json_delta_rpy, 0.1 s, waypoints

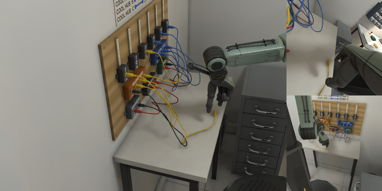R 301 129 68, 0 20 -98, 5 -98 -20, 49, tips 20 9 149, 19 102 150, 8 52 89, -13 48 79. Base. Camera -223 1051 780, 61 -59 -53, -72 -69 -6

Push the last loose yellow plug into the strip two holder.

{"arm": {"position": {"x": 0.1, "y": 0.1, "z": -22.7}, "rotation": {"roll": -0.1, "pitch": -0.2, "yaw": 0.4}, "thumb": {"thumb_x": -0.4, "thumb_y": -0.3, "thumb_z": -0.3}, "index": {"index_x": 0.0, "index_y": -0.3, "index_z": -0.4}, "middle": {"middle_x": 0.0, "middle_y": 0.0, "middle_z": 0.1}, "ring": {"ring_x": 0.0, "ring_y": 0.0, "ring_z": 0.1}}, "base": {"forward": -0.2, "left": 0.0, "turn_left": 0.0}}
